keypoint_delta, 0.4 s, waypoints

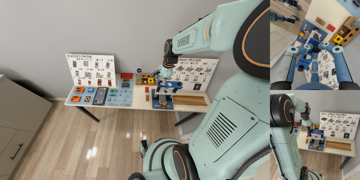R 182 490 388, 1 100 0, 6 0 100, 17, tips 0 -14 146, 15 9 145, -15 9 146. Base. Camera 744, 0 84 55, 100 0 0

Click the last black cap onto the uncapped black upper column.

R500516499500500516498500485t500520488i474486481m525484481 B500500500
